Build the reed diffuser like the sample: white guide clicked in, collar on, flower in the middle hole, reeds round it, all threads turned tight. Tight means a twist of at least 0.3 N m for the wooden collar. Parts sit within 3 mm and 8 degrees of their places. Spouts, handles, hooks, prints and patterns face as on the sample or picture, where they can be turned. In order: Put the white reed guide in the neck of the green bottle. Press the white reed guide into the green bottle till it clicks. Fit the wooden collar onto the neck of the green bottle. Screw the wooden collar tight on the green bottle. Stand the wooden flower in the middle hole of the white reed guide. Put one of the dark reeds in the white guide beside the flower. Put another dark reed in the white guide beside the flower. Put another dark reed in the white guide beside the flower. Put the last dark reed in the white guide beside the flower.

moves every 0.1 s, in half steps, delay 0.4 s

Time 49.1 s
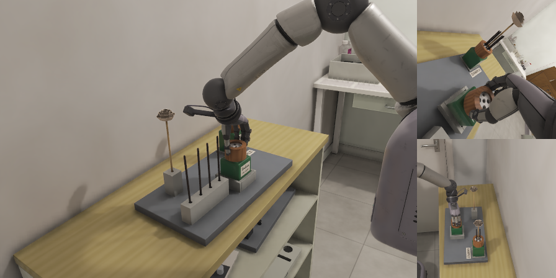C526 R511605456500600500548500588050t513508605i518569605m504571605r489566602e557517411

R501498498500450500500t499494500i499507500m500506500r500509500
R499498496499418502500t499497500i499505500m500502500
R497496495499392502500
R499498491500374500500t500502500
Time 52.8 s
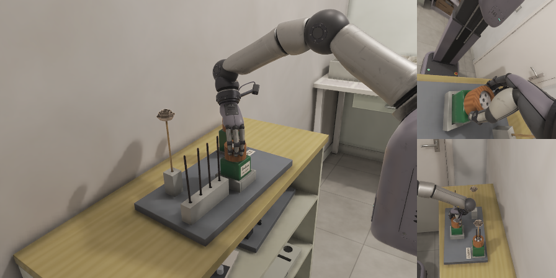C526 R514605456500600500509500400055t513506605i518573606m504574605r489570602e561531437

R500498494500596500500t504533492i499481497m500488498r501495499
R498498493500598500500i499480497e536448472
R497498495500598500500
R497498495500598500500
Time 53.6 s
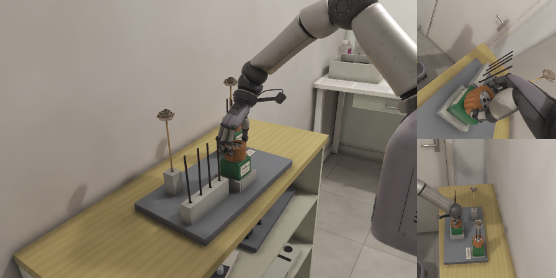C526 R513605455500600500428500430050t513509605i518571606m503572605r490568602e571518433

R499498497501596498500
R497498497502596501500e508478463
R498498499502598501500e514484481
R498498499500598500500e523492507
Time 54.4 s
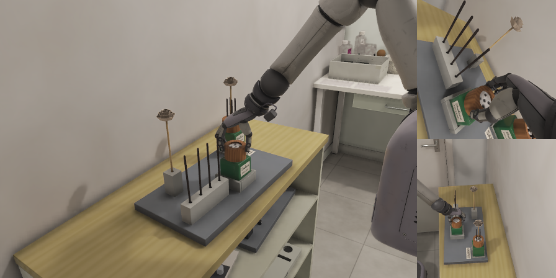C526 R512605454499600500404499529050t512508605i518570606m504572605r490568602e577508421

hold
hold
hold
R499498496500506500500
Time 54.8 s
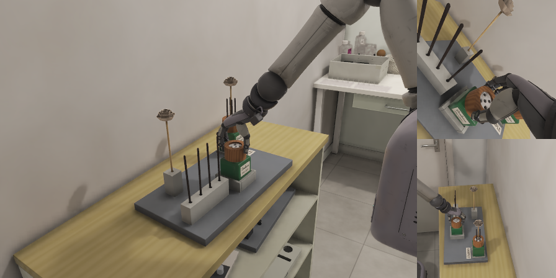C526 R512606454500600499412500547050t511508605i518570606m504572605r490568602e578507422

R499498497500514500500t502533492i499480497r500496500
R499498497500524500500
R499498497500530500500
R498500499500530500500
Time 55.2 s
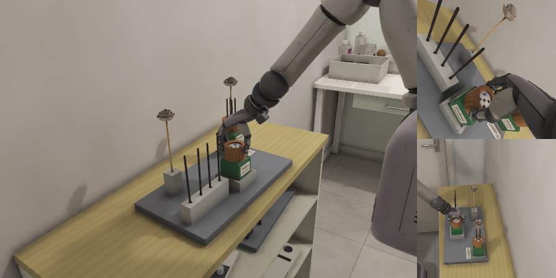C526 R512606455499600500409500541050t515509605i518571605m503572605r489567602e578508422

R498500499500526500500
R500498500500518500500t509533492i498482497e502502507
hold
Rt512534492
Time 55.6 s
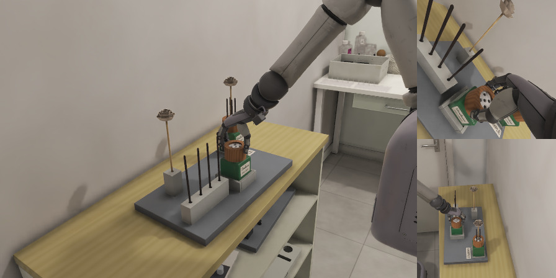C526 R512606454499600499413500550050t511509605i519570606m504573605r489568602e580508424

hold
Rt514534492i497483497r500495499
hold
Rt507518498i498491499m500494499r500497500
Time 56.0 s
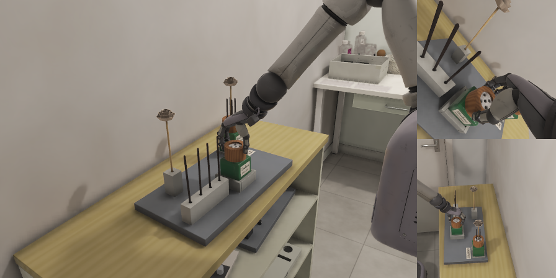C526 R511606454499600499419500558050t507508604i519569605m504573605r489569602e580508425

Rt499500500i501500500m500500501r500501500
Rt498499500i501501500m500502500r500502500
Rt499498500i500502500m500503500r500503500
Rt500497500i499503500m500504500r500504500
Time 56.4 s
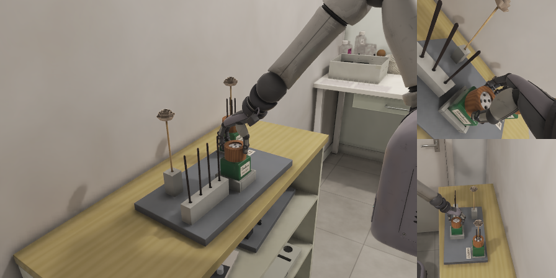C526 R511606454499600499419500558050t509508604i519569605m504572605r489568602e580508425

Rt501491499i499508500m500507500r500508500
Rt503491500i499511500m499507500r500509500
Rt504495500i499506500m499503500
Rm499499500
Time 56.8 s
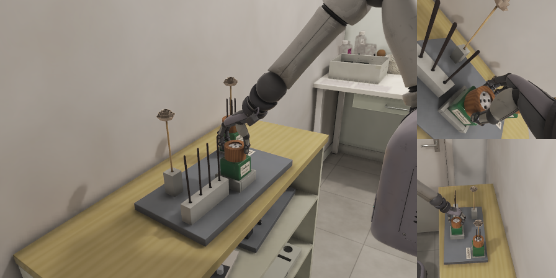C526 R512606455499600499419500559055t508506604i520571605m505575605r489570602e580508425

Rt502501500i499498500
Rt501501500
hold
hold
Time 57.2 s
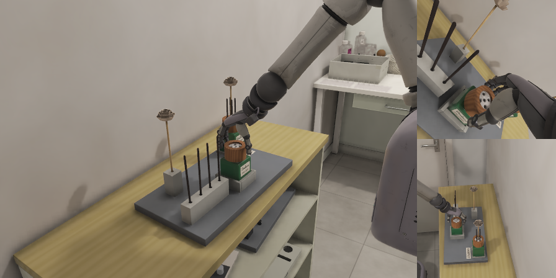C526 R512605455499600499420500560072t510497604i519581606m504582605r489579602e580508425

R501490498e505498497
R501478498e514494496
R499462497e532492506
R499450497e547494517
R499452497e548498521
R501458498e540500519
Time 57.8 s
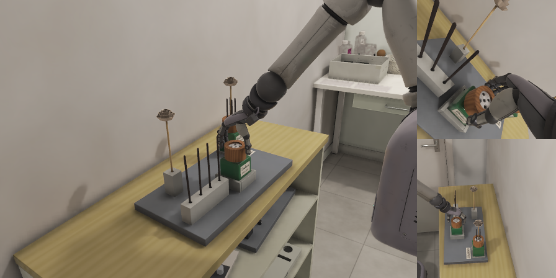C526 R512604455499600499420500560068t512499604i518580606m503580605r489580602e581508425

R501474498e525500512
Re515500507
R499494497
hold
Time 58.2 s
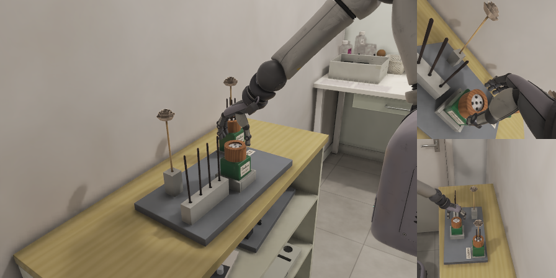C526 R512598455499600500420500560068t512499604i518580606m503580605r489580602e586507427

hold
hold
Ri500501500m500499500
Rt501498500i499503500m500489498r500494500
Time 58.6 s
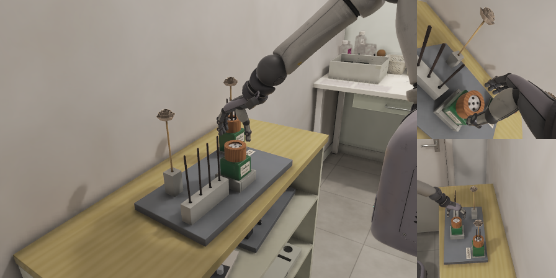C526 R512596455499600499420500560068t512499604i518580606m503580605r489580602e590507428

Rt500495500i497506499m500469486r501472492
Rt501492499i496508498m501460466r502456473
Rt500493499i496506498m502470462r502462459
Rm502487472r502482464
Rm501497488r501496478
Rm500499495
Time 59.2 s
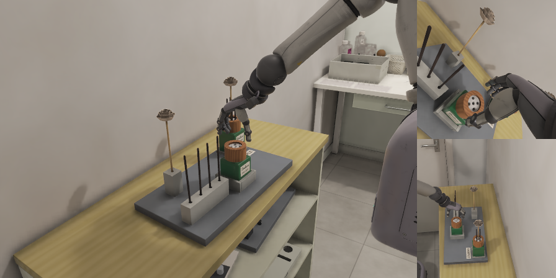C526 R512596455499600499420500560063t512495604i516584605m503558598r490563599e590507428

Rr500499496
hold
hold
hold
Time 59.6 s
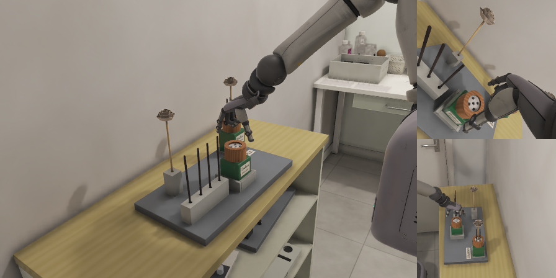C526 R512596455499600499420500560060t512490603i513589603m505537564r492534558e590507428

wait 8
R489498496497502503500t500502501i500495502
R474496496489502507500t500510501i500483502
R449494494481502515500t500511501i500483501
R430492497472502521500t500511501i500488500
R415490496466502527500i500490500
R407490496463502530500t500504499i500488500
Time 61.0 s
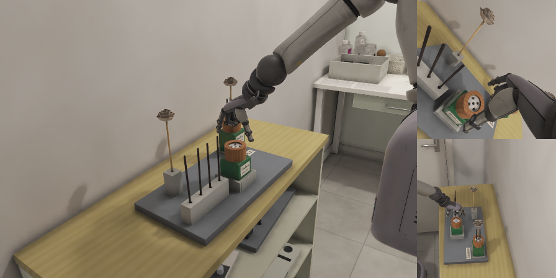C526 R511596455499600499420500560058t512490603i513586604m505536562r492534556e589508429

R405490495461502532500t500504498i500488500
R405490495461502532500t500507499i500487500
R408490494461502530500t500510500i500489500
R410490493464504528500t500511500i500494500
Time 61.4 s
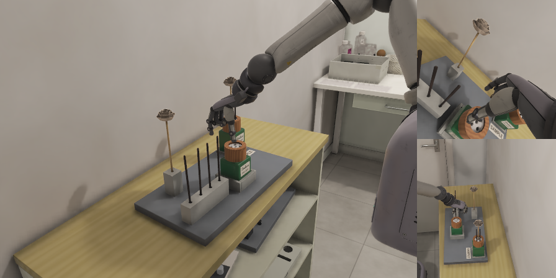C526 R502595454490599486421500561038t513503606i513570605m505536562r492534556e589513437

R422492488472504523500t500511500i500496500
R437494480480502517500t500511500
R453496470t500511500
R466496468t500506499i501492498r500500499e467496483
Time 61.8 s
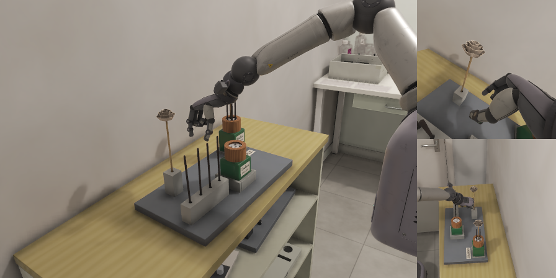C526 R484593452472589463421500561021t513511605i513553606m505536562r492534556e584528450

R479496474t500502500i500500499r500501500e476488482
Rt500503500i500501500r500501500e487490488
Rr500500501
hold
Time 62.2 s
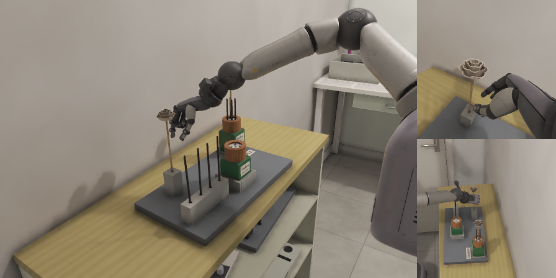C526 R474592450465582455422501562009t513522605i513551606m505536562r492534556e580533451

hold
hold
hold
hold
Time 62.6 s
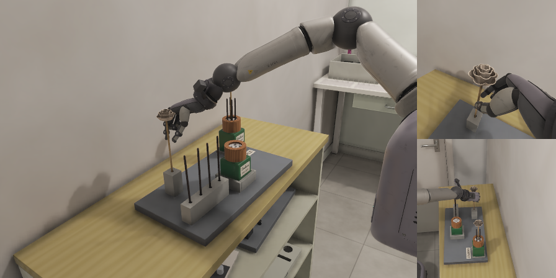C526 R472592447464581454422500562004t513526605i513550605m505536562r492534555e577532449

hold
R496498492
R493498489
hold
hold
R499500496
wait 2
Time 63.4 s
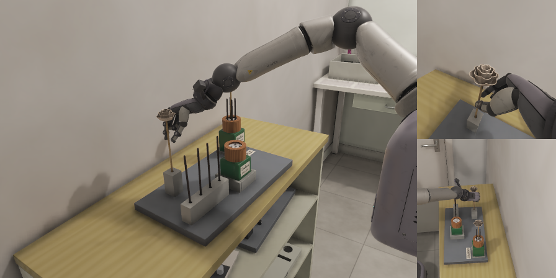C526 R471592446464581454422500562003t513527605i513551605m505536562r492534556e576532448

hold
hold
hold
R499498496
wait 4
R501498498
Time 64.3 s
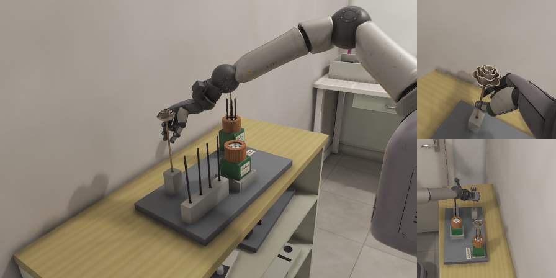C526 R471592446464581454422500562003t513527605i513551605m505536562r492534556e576532448

R504498501
R507498504
hold
hold
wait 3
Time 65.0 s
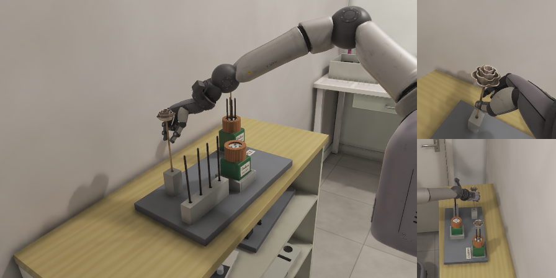C526 R471592446464581454422500562003t513527605i513551605m505536562r492534556e576532449

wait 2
R497498495
R495498494
hold
R497498495
hold
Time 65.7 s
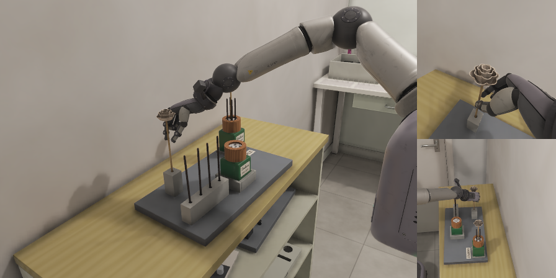C526 R472592446464581454422500562003t513527605i513551605m505536562r492534556e577532449

hold
hold
Rt500505500i501495500
hold
Rt500505500i501494500
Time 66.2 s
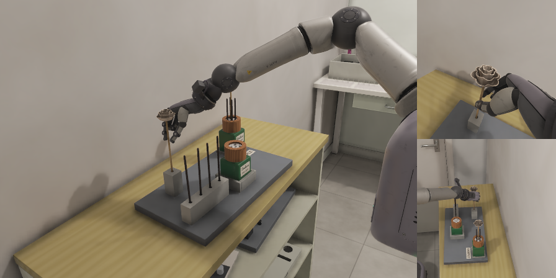C526 R471592446464581454422500562003t513527605i513551605m505536562r492534556e576532448

Rt500505500i500494500
Rt500502499i500498499r500500499
Rm500500499
Rr500500498
Rt500502499i500500499
